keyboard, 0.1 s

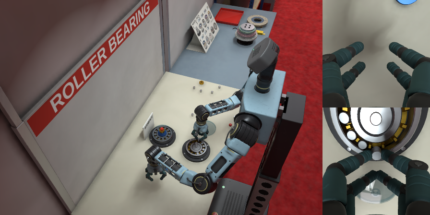R 167 1433 1104, 0 100 0, -91 0 41, 9, tips 18 -12 130, 19 13 131, -19 5 127, -19 -5 127. L -102 1416 824, 0 100 0, 100 0 10, 37, tips 18 27 131, 19 -27 131, -19 -26 131, -19 26 131. Base. Camera 1499, -4 72 69, 100 5 0

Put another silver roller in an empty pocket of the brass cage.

R> x9
